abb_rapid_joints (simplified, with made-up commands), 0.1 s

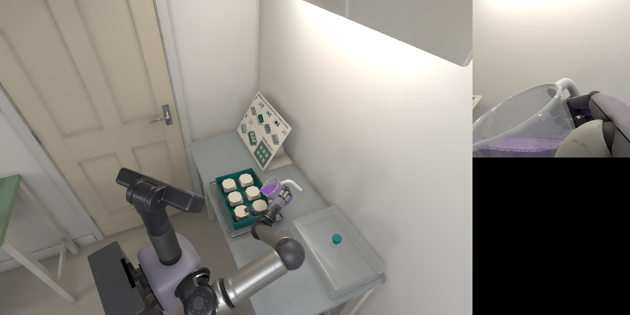R joints 111 15 43 108 -18 78 1, 576 83 172, 69 66 -30, 62 -34 71, 81, tips 17 -12 103, 17 83 104, 3 82 106, -11 80 102. Torso joints 750. Base. Camera 3 -447 1099, 41 61 -68, 81 -58 -3
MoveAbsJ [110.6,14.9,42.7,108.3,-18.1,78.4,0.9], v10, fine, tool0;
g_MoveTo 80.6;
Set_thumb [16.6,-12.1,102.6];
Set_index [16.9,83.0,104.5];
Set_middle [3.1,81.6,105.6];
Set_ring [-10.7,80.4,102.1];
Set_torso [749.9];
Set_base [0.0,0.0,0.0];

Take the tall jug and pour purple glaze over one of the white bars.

MoveAbsJ [110.8,14.9,42.7,108.5,-18.1,78.5,0.9], v20, fine, tool0;
g_MoveTo 67.3;
Set_thumb [15.5,35.9,102.6];
Set_index [17.1,50.4,102.2];
Set_middle [4.1,57.3,101.7];
Set_ring [-10.7,73.4,102.1];
Set_base [0.1,-0.1,0.0];
